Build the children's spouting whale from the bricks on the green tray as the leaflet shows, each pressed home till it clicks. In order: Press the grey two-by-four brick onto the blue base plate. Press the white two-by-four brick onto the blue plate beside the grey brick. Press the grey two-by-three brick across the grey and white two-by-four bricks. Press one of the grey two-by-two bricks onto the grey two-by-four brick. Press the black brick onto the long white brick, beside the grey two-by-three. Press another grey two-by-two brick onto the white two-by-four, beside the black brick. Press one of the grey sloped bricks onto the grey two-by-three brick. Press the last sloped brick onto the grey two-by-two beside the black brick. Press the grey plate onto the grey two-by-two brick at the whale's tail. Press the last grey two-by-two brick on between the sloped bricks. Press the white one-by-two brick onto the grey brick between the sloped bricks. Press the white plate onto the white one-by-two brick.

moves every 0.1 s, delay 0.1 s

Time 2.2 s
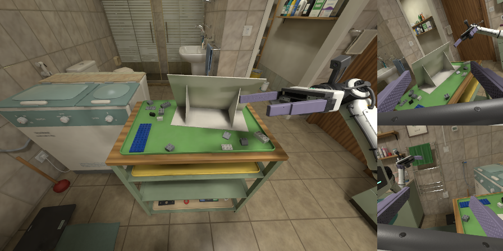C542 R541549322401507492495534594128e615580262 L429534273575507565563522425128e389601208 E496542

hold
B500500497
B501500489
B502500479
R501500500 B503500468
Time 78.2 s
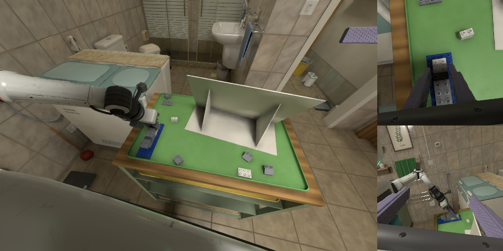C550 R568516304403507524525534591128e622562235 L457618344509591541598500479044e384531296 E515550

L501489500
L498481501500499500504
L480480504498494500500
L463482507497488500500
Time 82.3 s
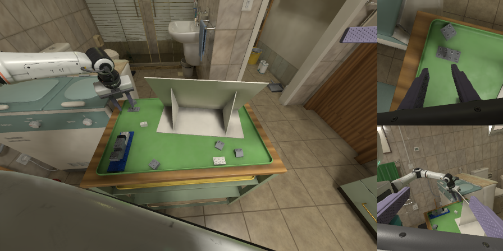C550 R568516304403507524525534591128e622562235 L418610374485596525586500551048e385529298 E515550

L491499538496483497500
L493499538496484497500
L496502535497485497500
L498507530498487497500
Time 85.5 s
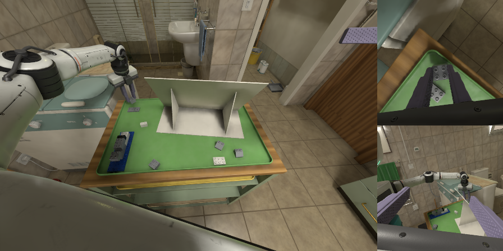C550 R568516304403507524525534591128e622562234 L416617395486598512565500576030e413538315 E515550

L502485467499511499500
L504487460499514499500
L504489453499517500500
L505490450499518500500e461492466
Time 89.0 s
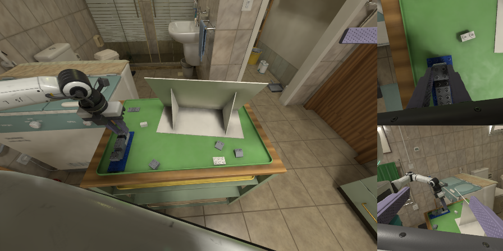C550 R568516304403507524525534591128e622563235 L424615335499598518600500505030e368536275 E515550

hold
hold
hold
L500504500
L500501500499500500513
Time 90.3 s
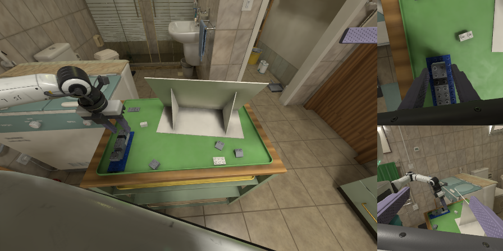C550 R568516304403507524525534591128e622562235 L427611333499598518600500505047e368536276 E515550

L545492480499505500500e516486527
L547496481499506500500e520488531
L548500481499507500500e526489535
L549500483500507499500e531486535
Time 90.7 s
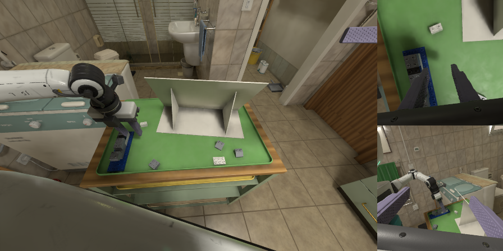C550 R568516304403507524525534591128e622562235 L443608326500598518600500498047e374531286 E515550

L550500486500507499500
L550501488499508500500
L551502490499509500500
L551503491500509499500
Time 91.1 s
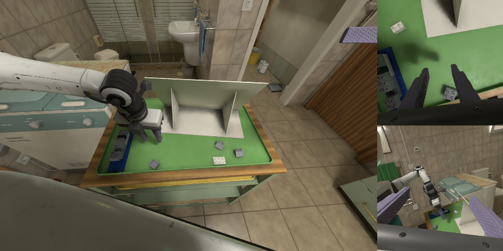C550 R568516304403507524525534591128e622562235 L468609318502599517599501485047e396525306 E515550

L551503494500509499500e548495525
L551503496500510499500e549497521
L551503497500510499500e548499516
L551504499500510499500
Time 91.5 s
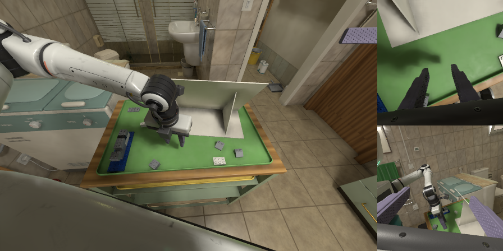C550 R568516304403507524525534591128e622563234 L488610316504599516596501473047e413524313 E515550

L551504502500511499500
L551505504500511499500
L550506506500510499500
L549507509501510499500
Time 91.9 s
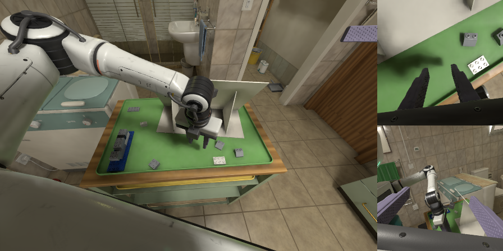C550 R568515304403507524525534591128e622562235 L510611316507599515591500458047e434525318 E515550

L542508510501509499500
L533508510501507499500
L522507508501505499500
L513507506
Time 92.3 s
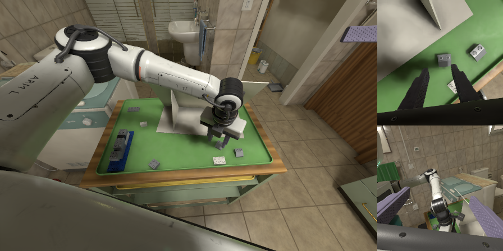C550 R568515304403507524525534591128e622562235 L530615320509599514584500446047e452531317 E515550

L506504504500501500500
L502502502
hold
hold
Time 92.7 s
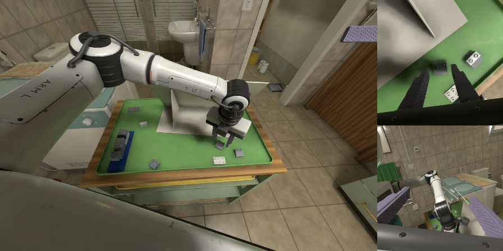C550 R568515304403507524525534591128e622562235 L532617321509599514583500444047e454532317 E515550

L499511500
L499520500
L500519500e502507500
L500512500e500503500
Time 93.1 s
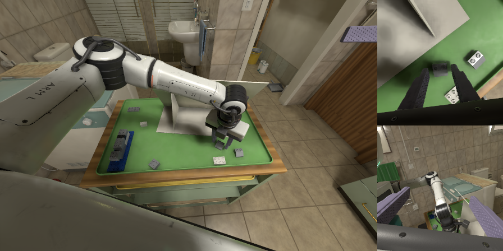C550 R568515304403507524525534591128e622562235 L532622321509599514583500444047e454534317 E515550

Le500501500
hold
L500500501
L500500501500500499460
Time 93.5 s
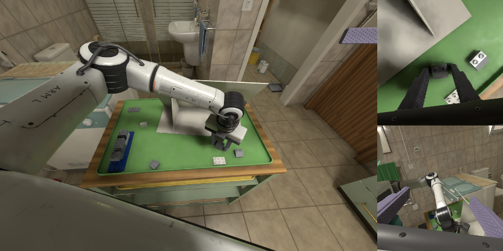C550 R568516304403507524525534591128e622563234 L532625321509599514583500444047e454535317 E515550

L500500500500500499460
L500500500500500500460
hold
L500500500500500500469
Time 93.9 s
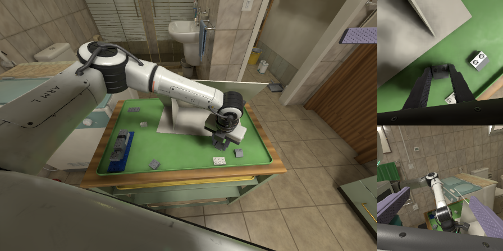C550 R568516304403507524525534591128e622563234 L532625321510598514583500444031e454536317 E515550

hold
L496496499
L491490498500498500500
L478486497500496500500
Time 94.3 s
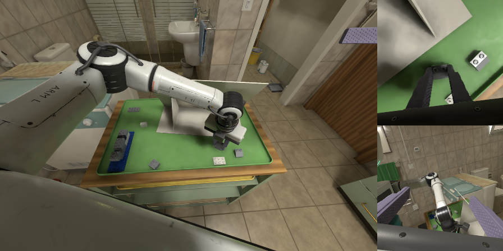C550 R568516304403507524525534591128e622562234 L532624321510598514583500444031e453535317 E515550

L462486496500494500500
L451487496500492500500
L447490496500491501500
L447491496500490501500e455487495
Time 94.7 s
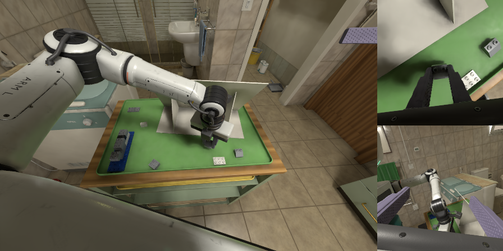C550 R568516304403507524525534591128e622563234 L517618319510598516588499452031e439530318 E515550

L447492496500490501500
L447493497500490501500
L446494498500490501500
L446494499500490501500
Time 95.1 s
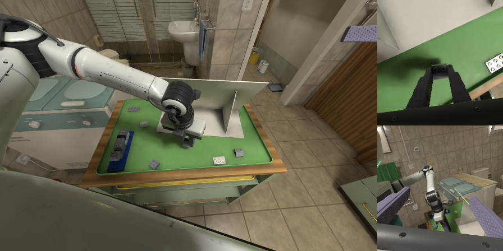C550 R568515304403507524525534591128e622562235 L494614318507598518594500465031e418525315 E515550

L446495498499490501500
L446495498499490501500e449499471
L447495499500490501500e451502467
L447495500500490501500e453507462
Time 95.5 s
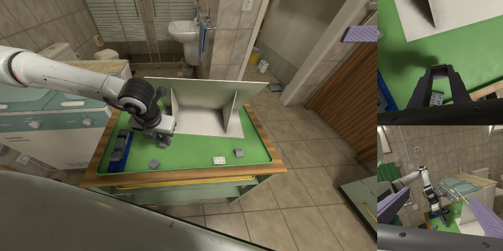C550 R568515304403507524525534591128e622562235 L470611317504598518598499480031e395526305 E515550

L446496500499491501500e456511457
L447497499499491501500e459513453
L447498500500491501500
L451499500500492501500
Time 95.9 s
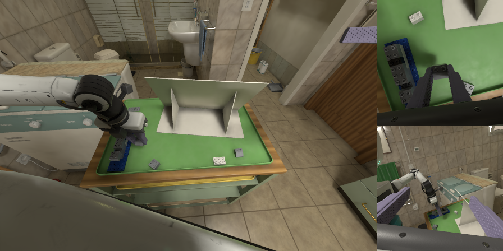C550 R568515304403507524525534591128e622562235 L444610317502598518600499495031e370533280 E515550

L458500500499494501500
L468502501499495501500
L478503501500496501500
L487503500
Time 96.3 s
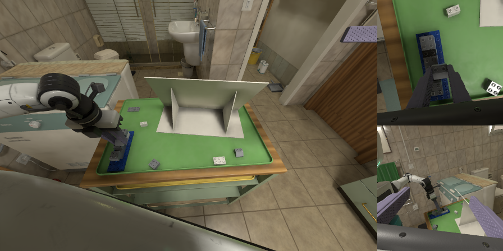C550 R568515304403507524525534591128e623562235 L429610318500599517600500504031e365538268 E515550

L495502500
L499501500500500500500
hold
hold
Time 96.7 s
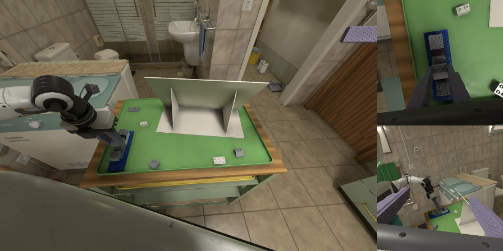C550 R568515304403507524525534591128e622562235 L425611318499598517600500505031e363540264 E515550

L500502501
L500505502
L500505501
L500504500
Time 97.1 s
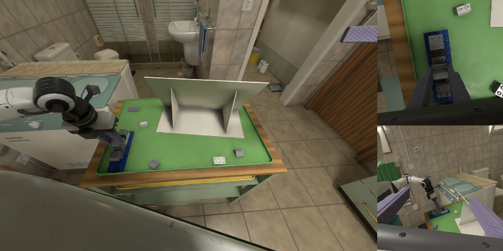C550 R568515304403507524525534591128e622562235 L425612318499598517600500505031e363539265 E515550

hold
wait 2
L500503500
L500505500
L500506500
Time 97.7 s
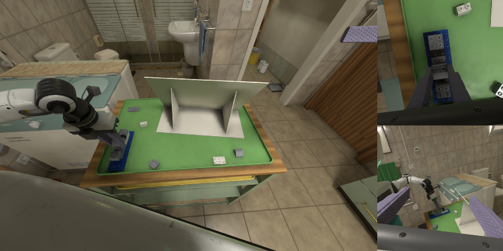C550 R568515304403507524525534591128e622562235 L425612318499598518600500505031e363540265 E515550

L500508500
L500508500
L500509500
hold
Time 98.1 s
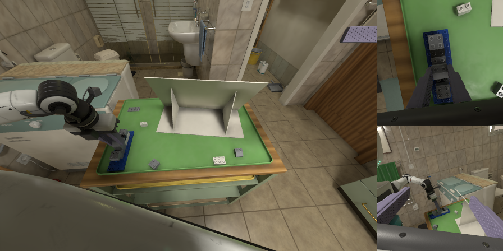C550 R568515304403507524525534591128e622562235 L425613319499598518600500505031e363540265 E515550

hold
L500505500
L500502500500500500513
L500501500
hold
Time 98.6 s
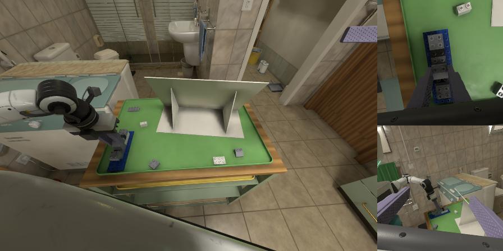C550 R568515304403507524525534591128e622562235 L425613318499598518600500505031e363540265 E515550

hold
L500498501
L500489500
L502481500500501500504
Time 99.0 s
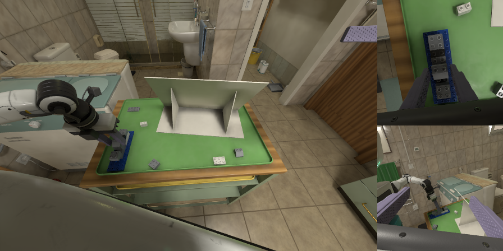C550 R568515304403507524525534591128e622562235 L425611318499598518600500505044e363540264 E515550

L510479499500508500500
L519482499499515500500
L526489499499518500500
L529496499499518500500
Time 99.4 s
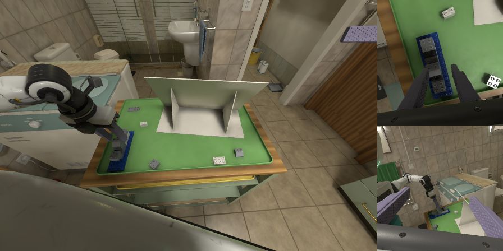C550 R568515304403507524525534591128e622562235 L432604318502599517599500487048e365537270 E515550

L529499499499518500500
L528500499499519500500e512485523
L527501498499519500500e514485523
L527501498499518500500
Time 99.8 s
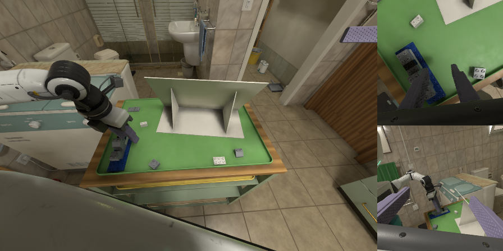C550 R568515304403507524525534591128e622562235 L443604317506599515593500463048e369533278 E515550

L527502498499518500500
L527501499499518500500
L526501499499519500500
L525502499499519500500
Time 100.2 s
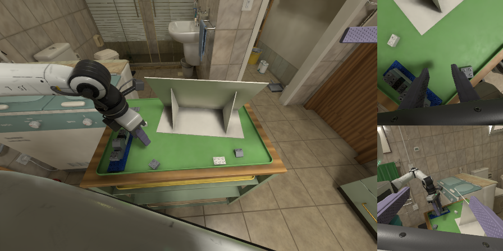C550 R568515304403507524525534591128e622562235 L455604316508599511579500439048e377528288 E515550

L525502499500518500500
L525502499500518500500
L525502499499518500500
L525502499499519501500
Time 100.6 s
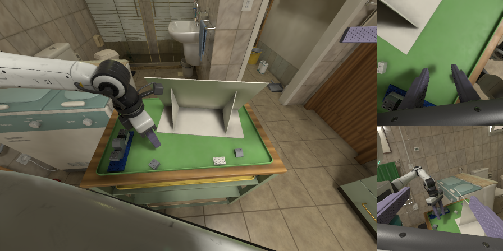C550 R568515304403507524525534591128e622562235 L466605316510599508559500419048e385525297 E515550

L525502499500519501500
L524502499500518500500e523494515
L524502498500518500500
L524502499500518501500
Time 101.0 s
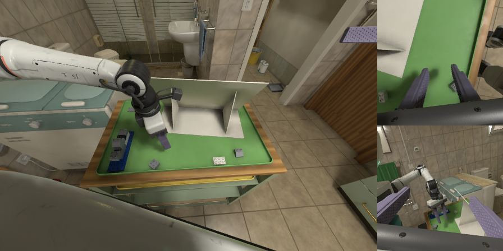C550 R568515304403507524525534591128e622562235 L477606315510599504534500406048e395523305 E515550

L524503499500518501500
L524502499500519501500
L524502499500519500500
L524502498500518500500
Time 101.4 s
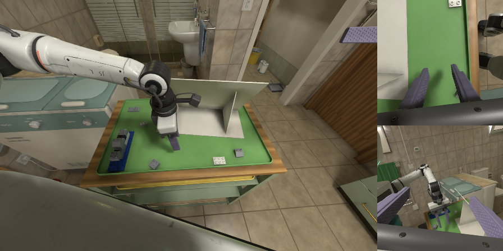C550 R568515304403507524525534591128e622562235 L488607314509600501505500400048e407523311 E515550

L525502499500518501500
L525502499500518501500
L524503499500518501500
L524502499500519501500
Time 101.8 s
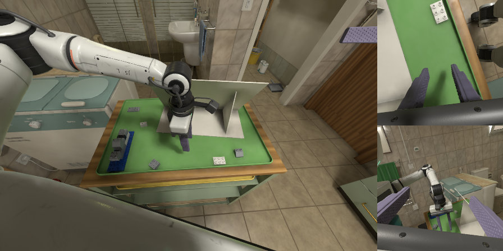C550 R568516304403507524525534591128e622562235 L498608314508600498478500402048e419524315 E515550

L525502499501519500500e528501505
L525502499501518500500e528501504
L525503499501518501500e528502503
L526503499501518501500e528503502
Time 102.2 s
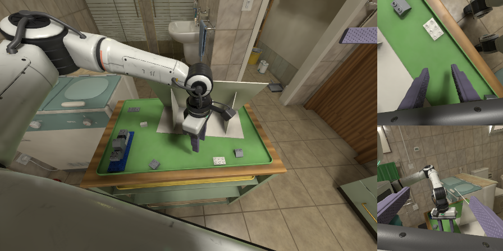C550 R568516304403507524525534591128e622563235 L509610313505600497451500413048e431525317 E515550

L526503499501518500500
L526502499501518500500
L526502499501518501500
L527502499501519501500
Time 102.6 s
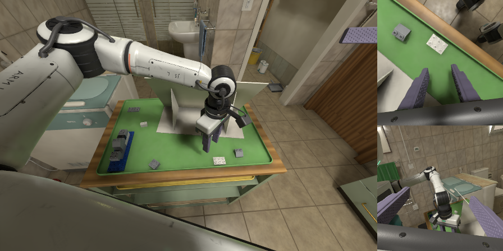C550 R568516304403507524525534591128e622562235 L521611313503600497429500430048e444527318 E515550

L527503499501519500500
L528503499501518500500
L529503499502518500500
L529504499502518500500
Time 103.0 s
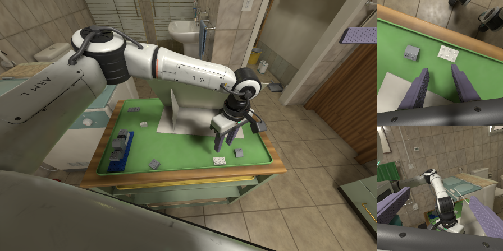C550 R568516304403507524525534591128e622562234 L534612312501600498410500456048e460530315 E515550

L529505499502518500500
L529506499501518500500
L526506499501516500500
L521507499501513500500
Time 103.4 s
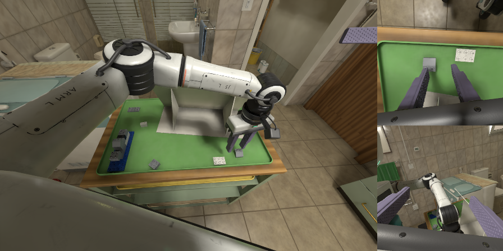C550 R568516304403507524525534591128e622562234 L545614311500600499402500478048e470533311 E515550

L514508499501509500500
L508508500501506499500
L503505501501503499500
hold
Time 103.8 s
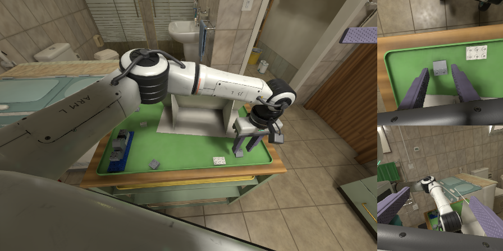C550 R568516304403507524525534591128e622562234 L551617311500600500400500491048e477536308 E515550

hold
L500500500500500500500
hold
L500501500
L500511500
L500520500500501500500
L500518499
